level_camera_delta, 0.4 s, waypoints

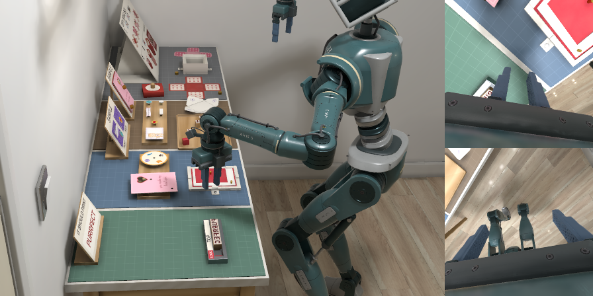R 255 765 2151, 0 100 0, 49 0 87, 110. L 6 985 1463, 0 100 -1, 82 1 58, 29. Base. Camera 1069, 2 51 86, 100 -4 0

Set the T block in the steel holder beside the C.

R500500500 L484500649501458500500 B500500500
